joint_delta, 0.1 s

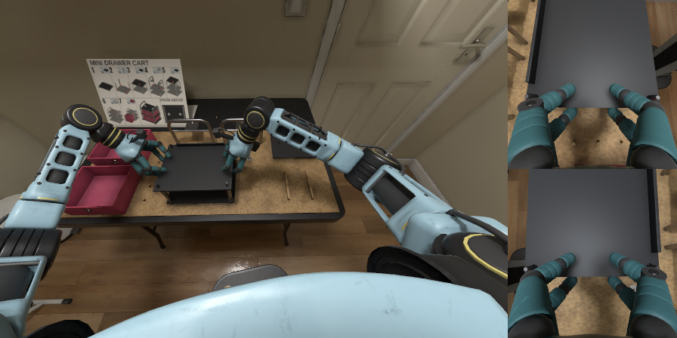R joints 56 26 -59 96 70 -81 68, 490 -2 135, 8 43 -90, 99 -17 0, 44, tips 19 -30 131, 19 30 131, -19 31 131, -19 -31 131. L joints 46 38 -30 74 83 -100 10, 529 229 135, -9 -54 -83, -99 17 0, 44, tips 19 30 131, 19 -30 131, -19 -30 131, -19 31 131. Torso joints 652. Base. Camera 126 -13 601, 56 -11 -82, -19 -98 0

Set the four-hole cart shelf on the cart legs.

R491497497499492516503501t500500500i500501500m500502500r500500500 L490496499502501511498501t500500500i500500500m500497501r500505501 B500500500
